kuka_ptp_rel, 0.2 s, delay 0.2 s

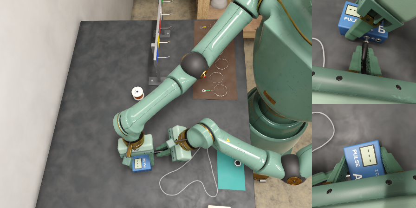R joints 68 -9 -12 44 56 -105 -17, 672 -43 22, 15 36 -92, 92 -40 0, 65. L joints 45 2 -49 91 30 -83 54, 595 -43 20, 67 -29 -68, -40 -92 -1, 11. Torso joints 268. Camera 641 189 931, -13 -40 -91, -86 50 -10

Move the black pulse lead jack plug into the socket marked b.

R: PTP_REL {A1 0.26, A2 -0.14, A3 0.02, A4 -0.47, A5 0.03, A6 -0.15, A7 0.24}
R: GRIP(50.0)
L: PTP_REL {A1 -1.19, A2 0.72, A3 0.07, A4 2.02, A5 -0.06, A6 -0.90, A7 0.37}
L: GRIP(0.0)
